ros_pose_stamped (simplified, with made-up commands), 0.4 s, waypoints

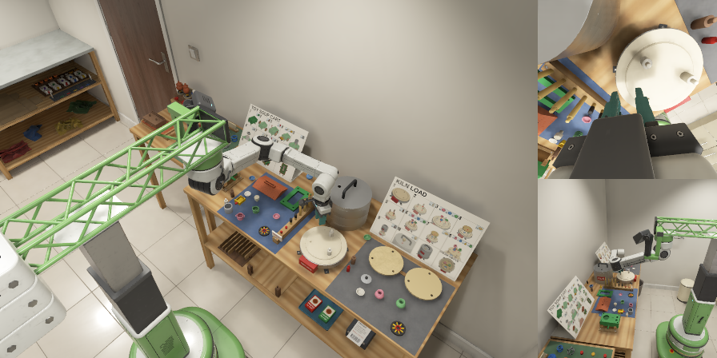R 702 -268 944, 1 0 -100, -49 -87 0, 29. Base. Camera -230 -868 2305, 51 50 -71, 67 -74 -4
pose: {position: {x: 0.7018, y: -0.2678, z: 0.9435}, orientation: {x: 0.968, y: -0.253, z: 0.003, w: 0.001}}
gripper: {position: 0.0287}
base: {forward: 0.0000, left: 0.0000, turn_left: 0.000}

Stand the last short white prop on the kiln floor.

pose: {position: {x: 0.6905, y: -0.2076, z: 0.9237}, orientation: {x: 0.968, y: -0.252, z: 0.001, w: 0.001}}
base: {forward: -0.0004, left: 0.0003, turn_left: 0.000}
